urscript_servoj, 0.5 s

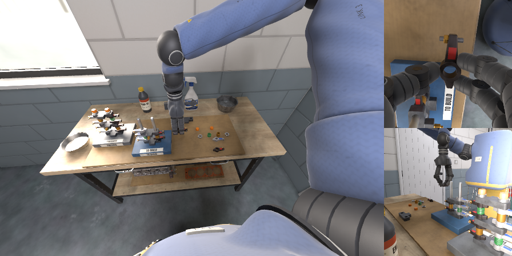R joints 122 29 -114 127 -67 17 15, 587 -77 195, 0 0 -100, -99 16 0, 16, tips 0 -20 176, 15 19 178, -15 18 178. Torso joints 698. Base. Head -15 45. Camera 135 -26 655, 67 -18 -72, -26 -97 0
servoj([2.1210, 0.5050, -1.9871, 2.2195, -1.1771, 0.3001, 0.2595])
rq_move(228)
set_thumb([0.000, -0.020, 0.176])
set_index([0.015, 0.019, 0.178])
set_middle([-0.015, 0.018, 0.178])
set_torso([0.698])
set_base([0.000, 0.000, 0.0000])
set_head([-0.2637, 0.7922])

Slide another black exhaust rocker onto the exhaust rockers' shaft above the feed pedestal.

servoj([2.1698, 0.3303, -1.9121, 2.0161, -1.2031, 0.4521, 0.2490])
rq_move(253)
set_thumb([0.000, -0.011, 0.172])
set_index([0.015, 0.011, 0.175])
set_middle([-0.015, 0.011, 0.175])
set_base([0.000, 0.000, 0.0006])
